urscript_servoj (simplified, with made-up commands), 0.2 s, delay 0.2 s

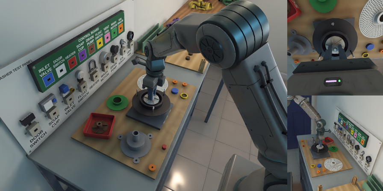R joints -2 36 -32 100 24 51 -46, 547 -187 954, 1 0 -100, 11 -99 0, 21. Torso joints 532. Base. Camera 275 358 1527, 36 -63 -69, -85 -53 4
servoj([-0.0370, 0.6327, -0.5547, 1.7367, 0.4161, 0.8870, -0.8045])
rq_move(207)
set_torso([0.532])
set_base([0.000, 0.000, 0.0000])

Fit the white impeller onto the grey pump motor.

servoj([-0.0253, 0.6575, -0.5388, 1.7440, 0.4303, 0.8566, -0.8151])
rq_move(255)
set_base([0.000, 0.000, 0.0003])
